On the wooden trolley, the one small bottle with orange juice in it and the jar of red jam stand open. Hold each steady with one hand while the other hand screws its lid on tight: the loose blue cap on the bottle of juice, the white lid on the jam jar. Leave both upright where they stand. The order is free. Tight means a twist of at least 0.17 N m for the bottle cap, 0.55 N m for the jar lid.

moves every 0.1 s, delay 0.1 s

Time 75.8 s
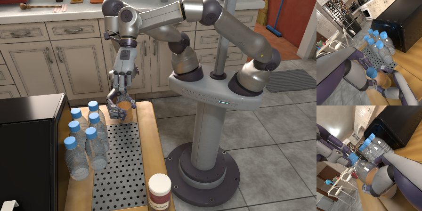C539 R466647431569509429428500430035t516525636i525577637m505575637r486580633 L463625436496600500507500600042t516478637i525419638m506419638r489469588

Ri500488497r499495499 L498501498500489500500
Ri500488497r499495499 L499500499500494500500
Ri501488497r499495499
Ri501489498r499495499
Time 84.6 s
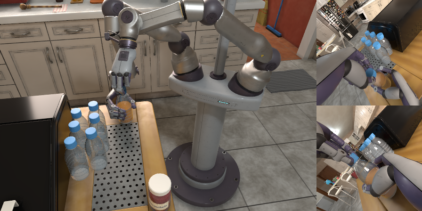C539 R466647431570509429428500430034t517525636i525578637m506575637r486580633 L462625436497600500519500598023t517469637i524429638m506429638r489472576

Ri501489498r499495499 L501500499500529500500
Ri501488497r499495499 L501500500500529500500r500499497
Ri501488497r499495499 L500500500501524500500
Ri501489498r499495499 L500500500501519500500
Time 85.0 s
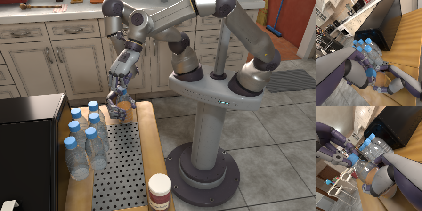C539 R466647431570509429428500430034t517525636i525577637m506575637r486580633 L462625436498600501556500583023t517469637i524429638m506429638r489473572

Rt500526493i501489498r499495499 L500500500500517500500
Ri501489498r499495499 L500500499500517500500
Ri501489498r499495499 L500500500501516501500
Ri501489498r499495499 L500501500501516501500
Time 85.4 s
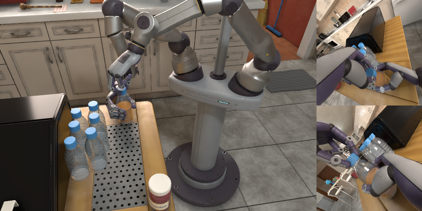C539 R466647431569509429428500430034t517525636i525578637m505575637r486580633 L462625436498600502576500565023t519469637i524429638m506430637r489472571

Ri501489498r499495499 L500501500500516500500
Ri501489498r499495499 L500500500500517500500t499469488m500513494r500500499
Ri501489498r499495499 L500501500500517500500
Ri501489498r499495499 L500501500500515500500t496469488
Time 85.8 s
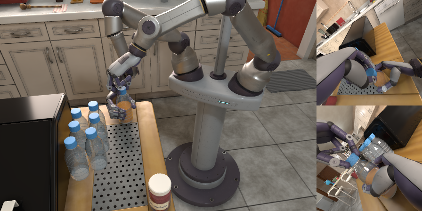C539 R466647431569509428428500430034t516525636i525577637m505575637r486580633 L462625436498600502589500545023t521469637i524429638m506431637r489472571

Ri501489498r499495499 L500501500501510500500
Ri501489498r499495499
Ri501489498r499495499 L500501500500501499500
Ri501489498r499495499 Lt494469489m500512495
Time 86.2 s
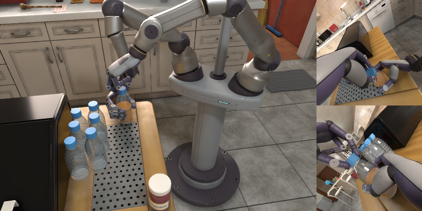C539 R466647431569509428428500431034t516526636i525577637m505575637r486580633 L462625436498600503594500535022t521469637i524429638m505431637r489472570

Ri501489498r499495499
Rt500520496i500492499m500492498r499496499 Lt496477492i499514495m500509496
Rt500507499i500497500m500497499r500499500 Lt498492498i500505499m500503499
Rt500499500i500501500m500501500r500501500 Lt500501500i500499500m500499500
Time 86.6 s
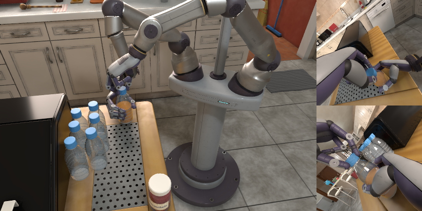C539 R466647431569509428428500431034t516525636i525578637m505575637r486580633 L462625436499600503594500535023t521469637i524428638m505431637r489472570

Rt500499500i500501500m500501500r500501500 Lt500501500i500499500
Rt500499500i500501500m500502500r500502500 Lt499501500i500498500m500498500
Rt500499500i500502500m500502500r500503500 Lt499501500i500498500m500497500
Rt500495500i501506500m500508500r499506500 L500500500t498505500i501494500m500493500r500500503
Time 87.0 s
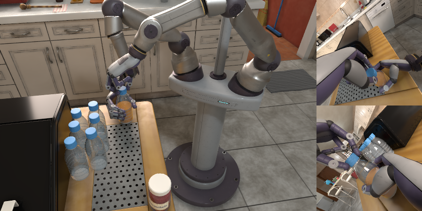C539 R466647431569509429428500430039t516523636i525580637m506577638r485582633 L462625436499600503594500535027t522472637i524426638m505429637r489472570

Rt500487500i501514500m500514500r499511500 Lt496510499i501490499m500487500r500499510
Rt500482500i502518500m500518500r499515500 Lt496509499i501492499m500490500r500499512
Rt500481501i502519501m500519500r498517500 Lt497505500i500496500r500499512
Rt500486501m500515500r499513500 Lt498501500m500499500r500498508
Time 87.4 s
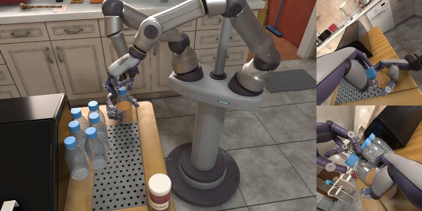C539 R466647432569509429428500430069t516509636i527595638m505593638r484595633 L462625436499600503594500534047t518480636i525417638m506417637r489471580

Lr500498506
Lt499499500
hold
R499500501 L500499500
R495500506 L500493500
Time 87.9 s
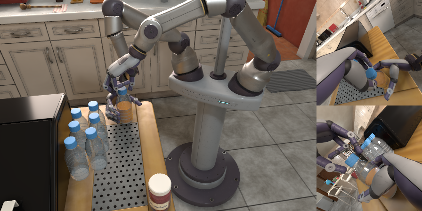C539 R466647431569509429428500430090t516498637i527605638m505605638r483605633 L462625436499600503594500534047t517480637i525417638m505417637r489469588

R489500511 L501484501
R483499517 L504474502
R479499521 L509468503
R476497525 L517466506
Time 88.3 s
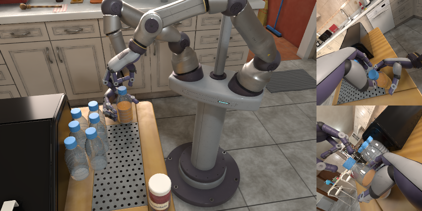C539 R462646436569509429428500430090t516498637i527605638m506605638r483605633 L463619436499600503594500534046t517480637i525417638m506417637r489469588

R474495527 L524467507
R473490528 L529472510
R475486525 L531480511
R481486520 L526486509
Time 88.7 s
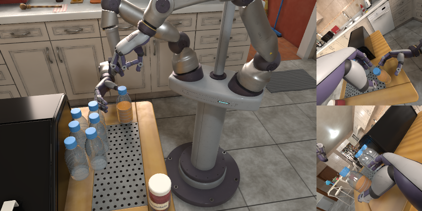C539 R451644447569509429428500430090t516498637i527605638m506605638r483605633 L473605439499600503594500534046t517480637i525417638m506417637r489469588

R486489514 L518491506
R493494507 L510495503
R498498502 L503498501
hold
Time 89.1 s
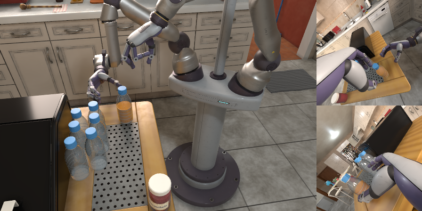C539 R445639454570510429428500430090t516498637i527605638m505605638r483605633 L481600442499600503594500534046t517480637i525417638m505417637r489469588

hold
hold
hold
hold
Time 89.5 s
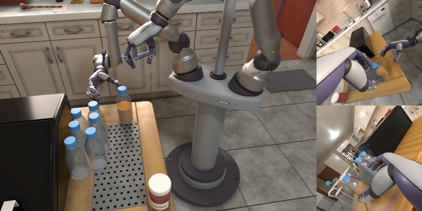C539 R445639454570509429428500430090t516498637i527605638m505605638r483605633 L481600442499600503594500534046t517480637i525417638m506417637r489469588

hold
hold
hold
hold
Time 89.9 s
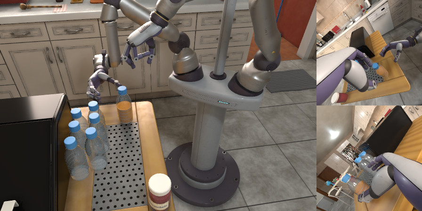C539 R445639454570509429428500430090t516498637i527605638m506605638r483605633 L481600442499600503594500534046t517480637i525417638m505417637r489469588

done
